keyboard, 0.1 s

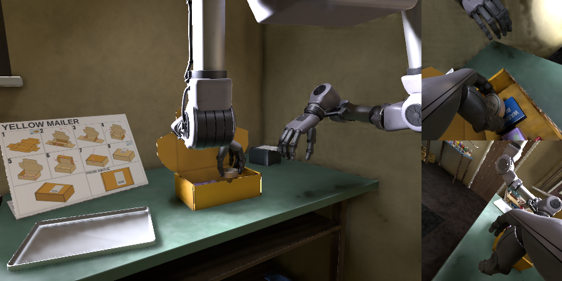R 273 202 844, -12 99 -7, -85 -14 -51, 62, tips 15 8 124, 24 85 125, 5 85 125, -14 85 121, -36 86 110. L 62 260 895, 0 100 0, -90 0 -44, 50, tips 15 -13 125, 23 -76 126, 5 -80 126, -13 -74 122, -33 -73 110. Base. Camera 1109, 0 17 99, 100 3 0

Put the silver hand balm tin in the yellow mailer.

L> f7 x15
